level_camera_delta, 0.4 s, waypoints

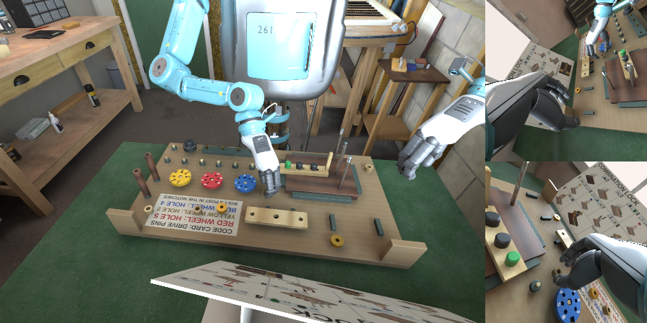R 48 455 418, 2 100 -6, 28 -6 -96, 29, tips 16 25 124, 24 69 126, 6 69 125. L 322 319 337, 0 100 0, 89 0 45, 42, tips 15 -18 125, 24 -75 126, 6 -75 125. Base. Camera 1306, -2 66 75, 100 3 0

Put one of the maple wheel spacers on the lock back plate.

R500517499500499500501t500500500i500500500m500500500 L500500500500500500501t500500500i500500500m500500500 B500500500
